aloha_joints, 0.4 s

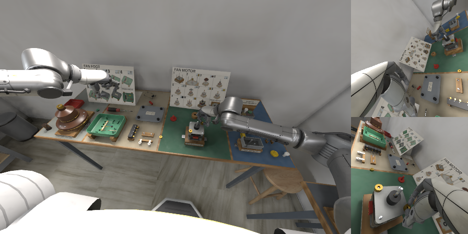R joints 49 51 -66 119 43 -56 37, 591 -96 124, 0 0 -100, 71 70 0, 3, tips 17 37 122, 20 64 123, 7 49 68, -11 47 60. L joints 120 106 -133 134 69 -24 12, 547 383 329, 27 8 -96, -71 69 -14, 21, tips 16 -25 122, 17 -77 124, 7 -47 80, -11 -44 71. Torso joints 785. Base. Head 7 49. Camera 132 12 681, 65 8 -75, 13 -99 0
[2.092, 1.851, -2.330, 2.335, 1.212, -0.410, 0.214, 0.20, 0.016, -0.025, 0.122, 0.017, -0.077, 0.124, 0.007, -0.047, 0.080, -0.011, -0.044, 0.071, 0.860, 0.889, -1.160, 2.071, 0.746, -0.971, 0.648, 0.03, 0.017, 0.037, 0.122, 0.020, 0.064, 0.123, 0.007, 0.049, 0.068, -0.011, 0.047, 0.060, 0.785, 0.000, 0.000, 0.000, 0.129, 0.850]

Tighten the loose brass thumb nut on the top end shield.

[2.093, 1.852, -2.330, 2.335, 1.212, -0.411, 0.214, 0.20, 0.015, -0.025, 0.122, 0.017, -0.076, 0.124, 0.007, -0.047, 0.080, -0.011, -0.044, 0.071, 0.790, 0.819, -1.120, 2.106, 0.527, -1.185, 0.971, 0.00, 0.020, 0.062, 0.110, 0.023, 0.042, 0.111, 0.007, 0.048, 0.068, -0.011, 0.046, 0.060, 0.785, 0.000, 0.000, 0.000, 0.129, 0.850]
